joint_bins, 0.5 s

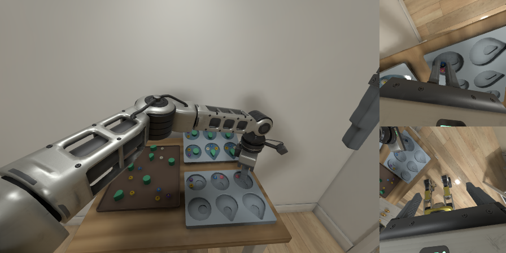R joints 140 37 -102 102 -47 101 -115, 344 -138 334, 0 0 -100, 0 -100 0, 110. L joints 92 7 -105 61 99 -79 -40, 535 26 31, 0 0 -100, -100 6 0, 14. Torso joints 332. Base. Camera 121 40 432, 78 39 -49, 44 -90 0

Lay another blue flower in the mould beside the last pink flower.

128 128 128 128 128 128 128 255 125 127 127 127 126 130 128 30 128 128 128 128
